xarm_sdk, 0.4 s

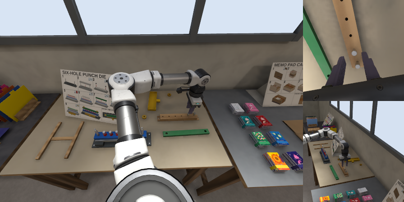R 698 -246 91, 0 0 -100, 100 0 0, 34. Base. Camera 251 -3 613, 71 -2 -71, -3 -100 0
arm.set_servo_cartesian([698.2, -246.0, 90.6, -179.8, -0.1, 90.0])
arm.set_gripper_position(266)
base.move(0.0, 0.0, 0.0)

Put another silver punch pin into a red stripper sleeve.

arm.set_servo_cartesian([699.9, -249.3, 82.7, -180.0, 0.1, 90.0])
base.move(0.0, -0.1, 0.0)
